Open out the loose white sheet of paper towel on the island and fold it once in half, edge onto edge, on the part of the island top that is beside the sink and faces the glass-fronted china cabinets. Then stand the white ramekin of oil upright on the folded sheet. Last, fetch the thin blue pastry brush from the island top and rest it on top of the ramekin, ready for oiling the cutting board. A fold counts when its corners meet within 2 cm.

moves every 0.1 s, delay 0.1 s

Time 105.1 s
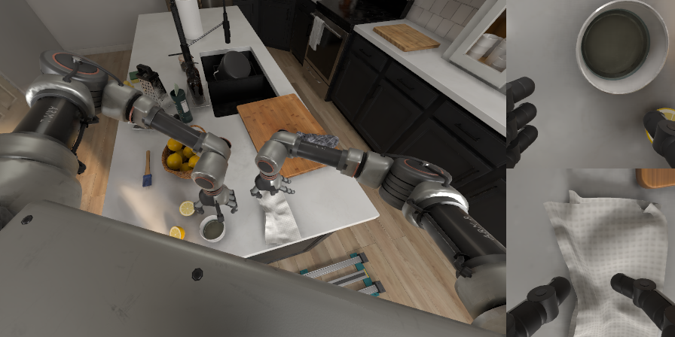C556 R516667330500600500597500526033t500474645i523602629m500525647r477600632e591594301 L468659314492600498404491474090t500554645i523446646m500446647r477446647e407559343 E515556

R507504493
hold
hold
hold
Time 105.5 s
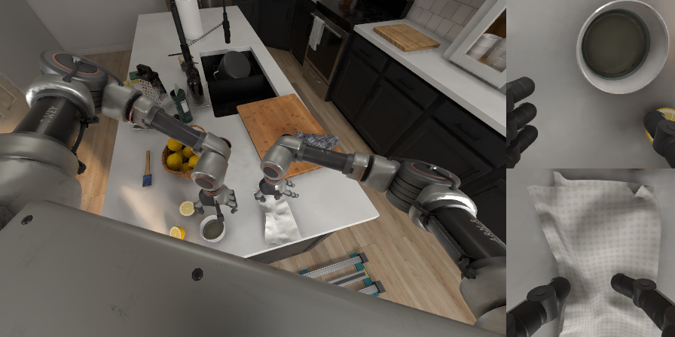C556 R517668329501600500597500526033t500474645i523602629m500525647r477600632e594595299 L468659314492600498404491474090t500554645i523446646m500446647r477446647e407559343 E515556

R497501493t500502500m500497500r500503498
R495502485t500503500m500494499
R493502481t500513496i500496503m500480493r500499500
R493502481500500501500t500501500i500501500m500498499r500501499
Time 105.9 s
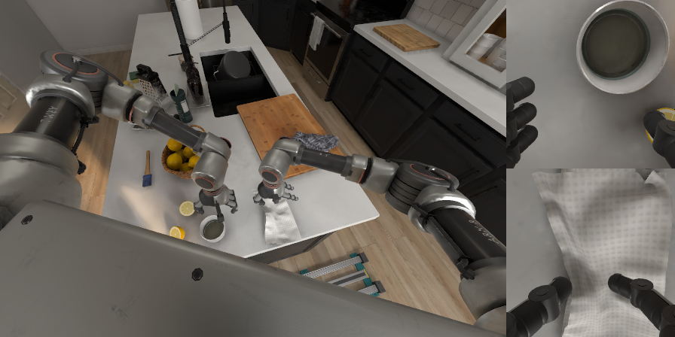C556 R515669323501600500597500526022t500478644i523601630m500517645r477601630e593596299 L468659314492600498404491474090t500554645i523446646m500446647r477446647e407559343 E515556

R494505484t500509498i500498502m500488496r500498502
R497507488t500497502i500502498m500508503r500502498
R499509493r500501499
R500511497
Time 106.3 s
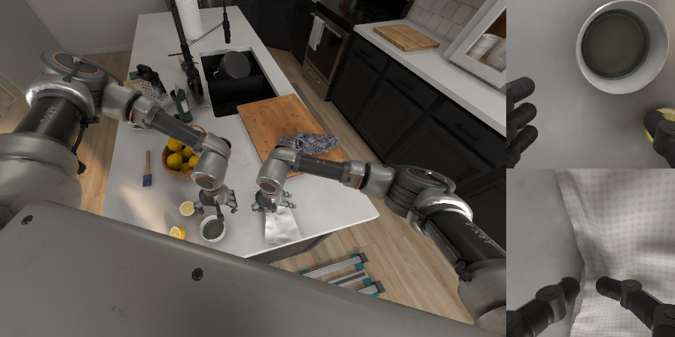C556 R514672318500600500597500526019t500480644i523601630m500517645r477601630e593598298 L468659314492600498404491474090t500554645i523446646m500446647r477446647e407559343 E515556

R501511500
R501509501
R501506500i500501500
R500502500
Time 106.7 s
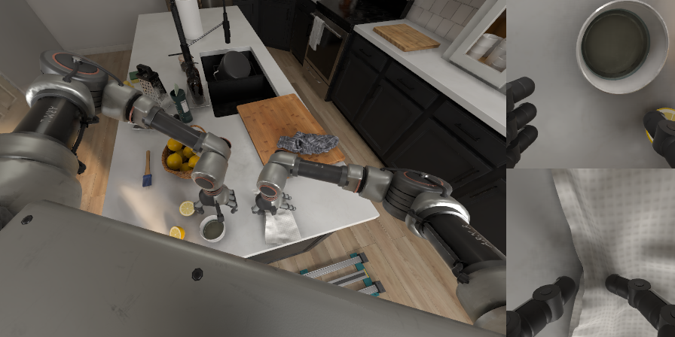C556 R514676318500600500597500526024t500478645i523603629m500520646r477602629e593600297 L468659314492600498404491474090t500554645i523446646m500446647r477446647e407559343 E515556

hold
hold
hold
R501502499
R502504499
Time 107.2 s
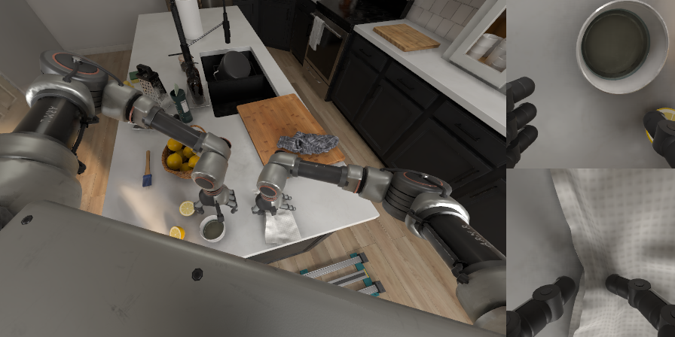C556 R514676318500600500597500526025t500478645i523603629m500520646r477602629e593600297 L468659314492600498404491474090t500554645i523446646m500446647r477446647e407559343 E515556

R502504499500499499500
hold
R500500500500500500500
hold
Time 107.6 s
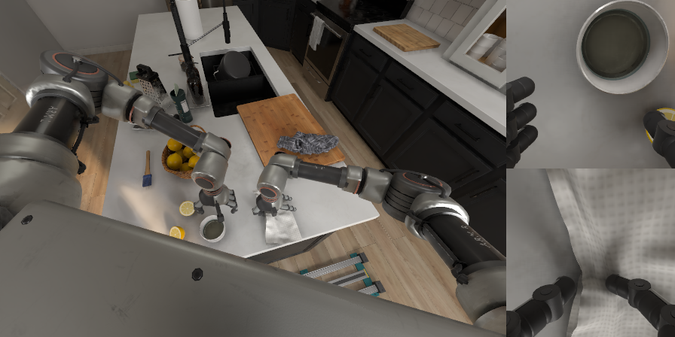C556 R515677318500600500596500527025t500478645i523603629m500520646r477602629e593600296 L468659314492600498404491474090t500554645i523446646m500446647r477446647e407559343 E515556

hold
Rt500503500m500498500
Rt500505500m500496500
Rt500505500
Rt500505500m500496500
Rt500505500m500496500
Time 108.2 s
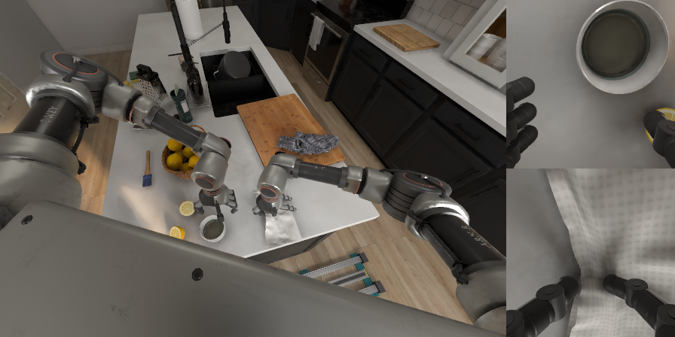C556 R515677318500600500596500527017t500482645i523603629m500517646r477602629e593600296 L468659314492600498404491474090t500554645i523446646m500446647r477446647e407559343 E515556

Rt500505500m500496500
Rt500505500m500496500
Rt500505500m500496500
Rt500505500m500496500
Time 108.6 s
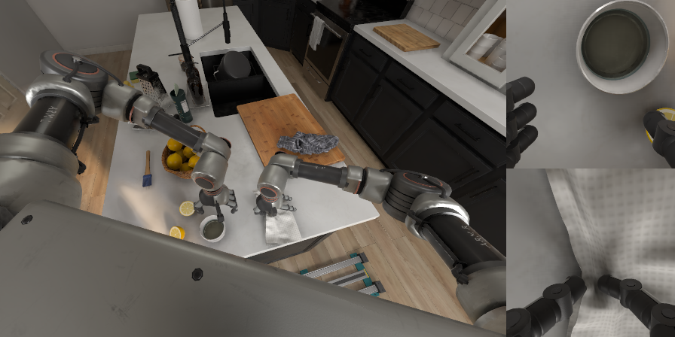C556 R515677318500600500596500527008t500487645i523603629m500513646r477602629e593600296 L468659314492600498404491474090t500554645i523446646m500446647r477446647e407559343 E515556

Rt500505500m500496500
Rt500505500m500496500
Rt500505500m500496500
Rt500505500m500495500
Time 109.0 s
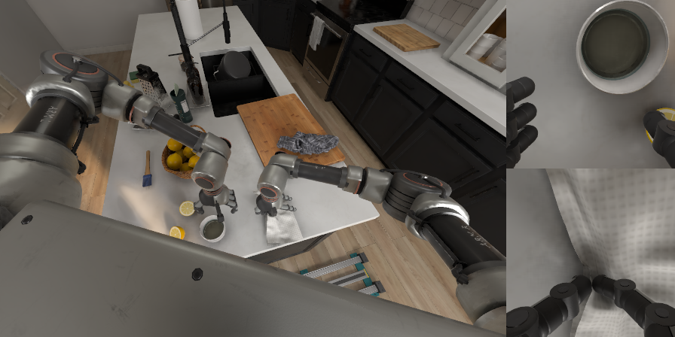C556 R515677318500600500596500527000t500492645i523603629m500509647r477602629e593600296 L468659314492600498404491474090t500554645i523446646m500446647r477446647e407559343 E515556

Rt500506500m500494500
Rt500505499m500493499
Rt500505498m500494498
Rt500509496i500497502m500488495r500496503
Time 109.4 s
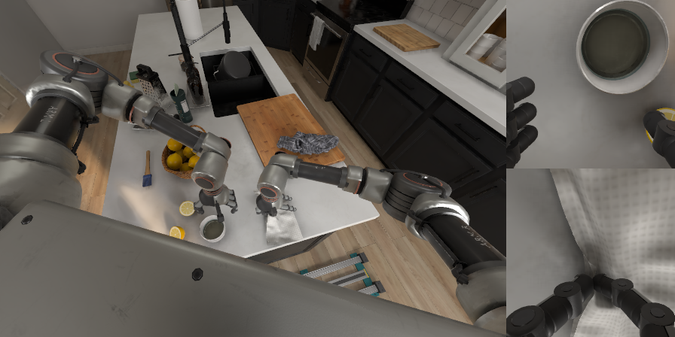C556 R515677318500600500596500527000t500494647i523603629m500509649r477602629e593600296 L468659314492600498404491474090t500554645i523446646m500446647r477446647e407559343 E515556

Ri500495505r500494505
Ri500494505r500494505
Ri500494505r500494505
Ri500494505r500494505
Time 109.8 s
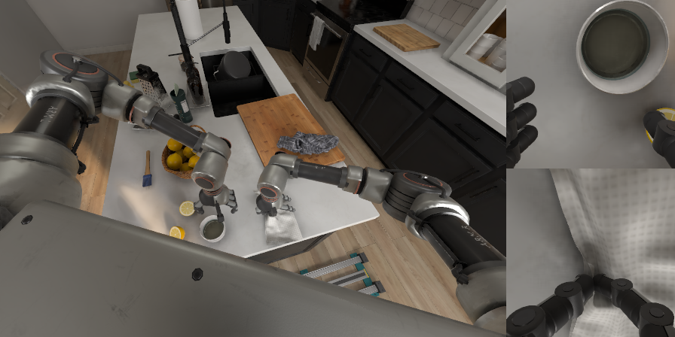C556 R515677318500600500596500527000t500495646i523598633m500507648r477597634e593600296 L468659314492600498404491474090t500554645i523446646m500446647r477446647e407559343 E515556

Ri500494504r500493505
Ri500497502r500496503
hold
Ri500497502r500499501
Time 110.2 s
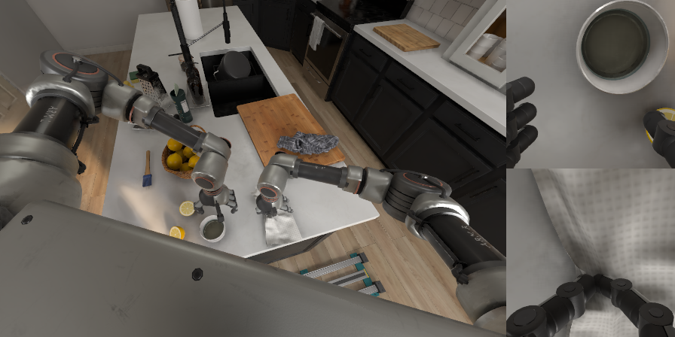C556 R515677318500600500596500527000t500496646i523592638m500508649r477590639e593600296 L468659314492600498404491474090t500554645i523446646m500446647r477446647e407559343 E515556

Rr500499500
Rr500501499
R500497500500500501500
R501493500500500502500r500498501
R502492500499500502500
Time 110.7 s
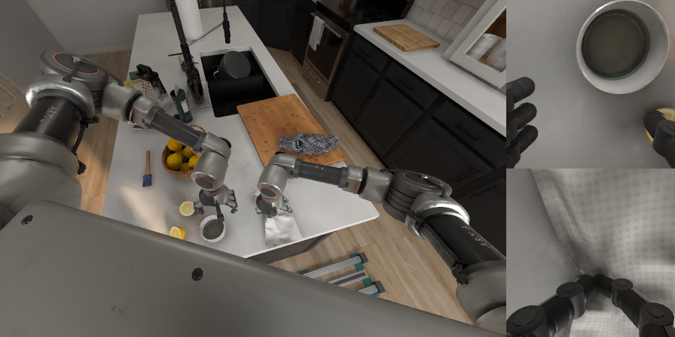C556 R515676317499600500596501527000t500496646i523589640m500508649r477591639e594600296 L468659314492600498404491474090t500554645i523446646m500446647r477446647e407559343 E515556

R502492501499500502500
R501491501499500503500r500498501
R501491500
R501492500500500502500t500498499i500501499m500496498r500502499
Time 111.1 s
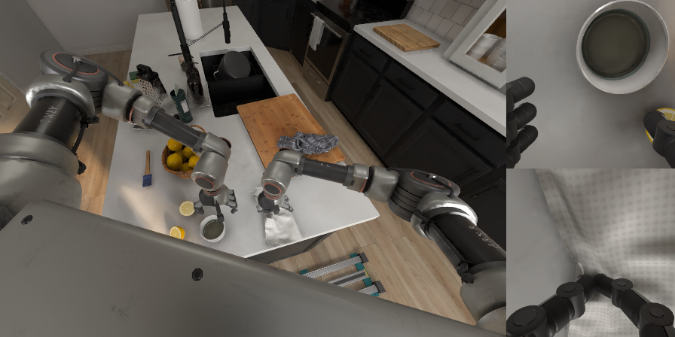C556 R515673318496600499596504527000t500496646i523589640m500508649r477587640e596599296 L468659314492600498404491474090t500554645i523446646m500446647r477446647e407559343 E515556

R501492500500500502500i500506495r500508495
Rt500499499i500509493r500511493
R500498500499500501500t500502499i500510493m500494498r500510493
Rt500503498i500506496m500493497r500505496
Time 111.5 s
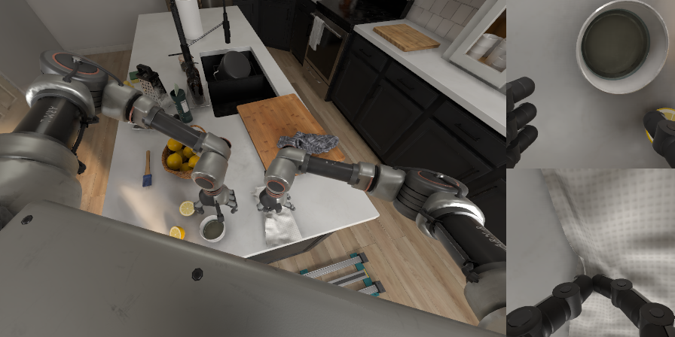C556 R516670318494600499596506527000t500493645i523593636m500508648r477594636e598598296 L468659314492600498404491474090t500554645i523446646m500446647r477446647e407559343 E515556

Ri500501499r500503498
Ri500499500
Rt500504499i500498501m500493497
Ri500497502r500499501
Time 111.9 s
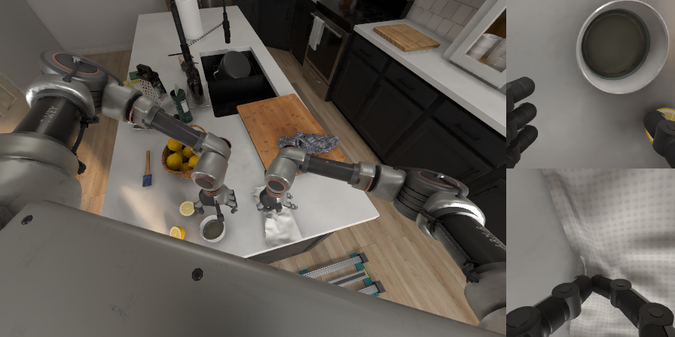C556 R516669318493600498596507526000t500493645i523598633m500507648r477599632e598598296 L468659314492600498404491474090t500554645i523446646m500446647r477446647e407559343 E515556

Rr500499501
Rt500503498i500498502m500494497
Rt500502499m500495498
Ri500501500r500501499
Rt500503498i500499500m500494497
Ri500498501r500500499
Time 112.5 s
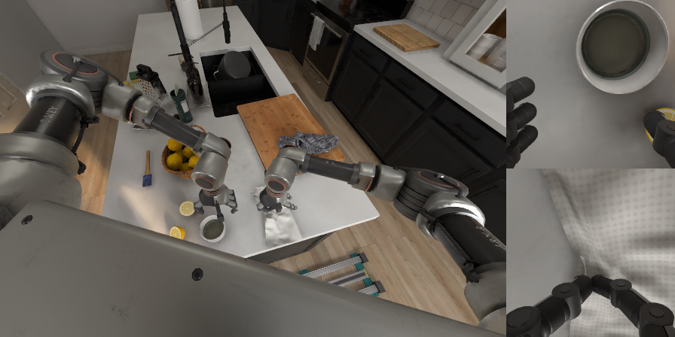C556 R516670318493600498596507527000t500493645i523596634m500507648r477598634e598598296 L468659314492600498404491474090t500554645i523446646m500446647r477446647e407559343 E515556

Ri500499501r500500499
Ri500498501r500501499
Rt500502499i500498501m500495498r500504497
Rt500496500i500502498m500502499r500504497
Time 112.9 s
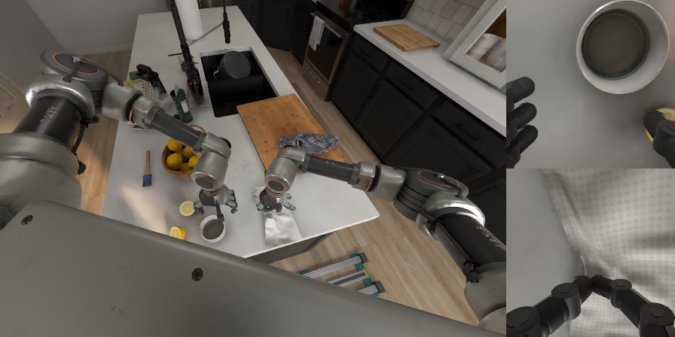C556 R516669318493600498596507527000t500493645i523595636m500507647r477594636e598598296 L468659314492600498404491474090t500554645i523446646m500446647r477446647e407559343 E515556

Rt500489500i500508494m500510500r500504497
Rt500487500i500508494m500512500r500504496
Ri500506495r500504496
Rm500505500
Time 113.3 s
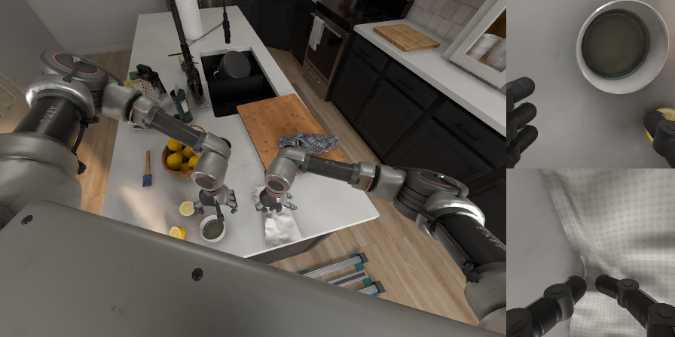C556 R516669318493600498596507527015t500483645i523600631m500516647r477598634e598598296 L468659314492600498404491474090t500554645i523446646m500446647r477446647e407559343 E515556

Rt500498500r500502498
hold
hold
Rm500499500r500504497
Rt500501500
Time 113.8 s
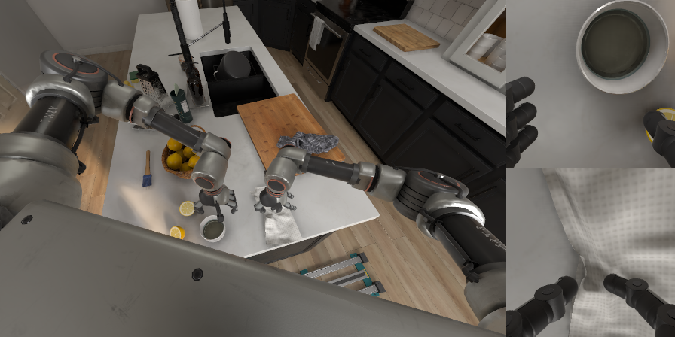C556 R516669318493600498596507527021t500480645i523602629m500519647r477596635e598598296 L468659314492600498404491474090t500554645i523446646m500446647r477446647e407559343 E515556

hold
Rr500504496
R499501503r500504496
R497501508501500499500
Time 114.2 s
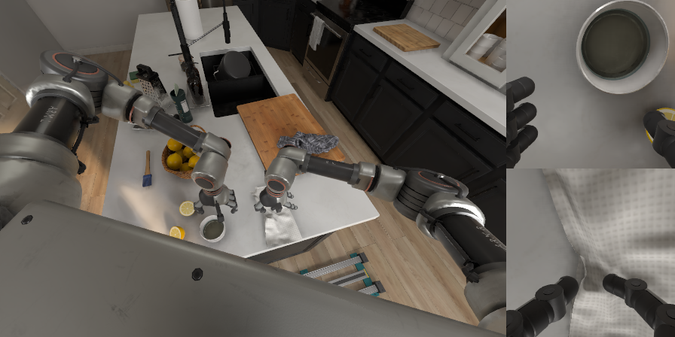C556 R515670318493600498596507526020t500481645i523602629m500518647r477599633e598598296 L468659314492600498404491474090t500554645i523446646m500446647r477446647e407559343 E515556

R495501513501500498500r500503498
R494501516
R493501517500500498500r500504497
R493501517501500497500
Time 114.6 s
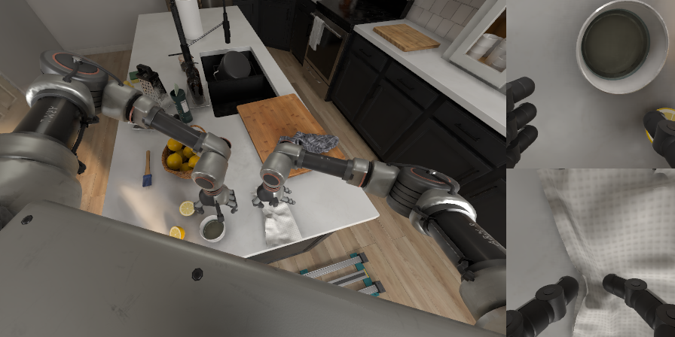C556 R514670324495600498596505527019t500481645i523602629m500518647r477601631e595597298 L468659314492600498404491474090t500554645i523446646m500446647r477446647e407559343 E515556

R494501517r500501499
R494501517501501498500
R494501517501501498500
R495501515501500498500r500502498
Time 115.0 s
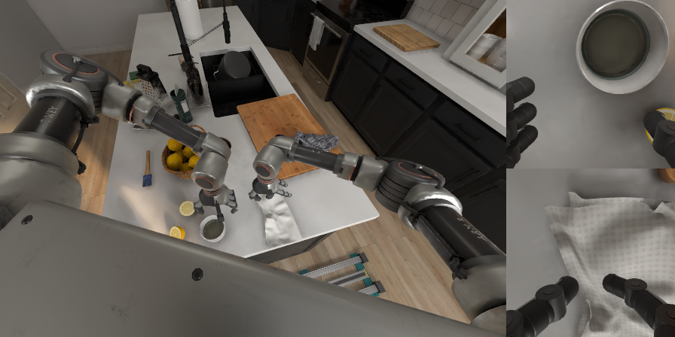C556 R510671332499600499597501526019t500481645i523602629m500518647r477601631e586596301 L468659314492600498404491474090t500554645i523446646m500446647r477446647e407559343 E515556

R496501510
hold
R499500501
R500500500
